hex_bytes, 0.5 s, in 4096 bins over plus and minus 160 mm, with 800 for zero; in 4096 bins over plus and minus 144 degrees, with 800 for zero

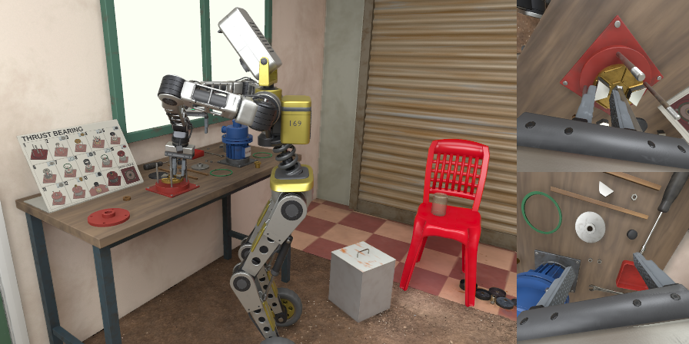R -305 414 1953, 0 100 0, -99 0 15, 94. L -328 516 1606, -11 99 10, -99 -12 8, 24. Base. Camera 591, 0 31 95, 100 0 0

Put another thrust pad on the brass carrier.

4BF6CA8D87FD8109D424D8608CE354805803801C8A800800800
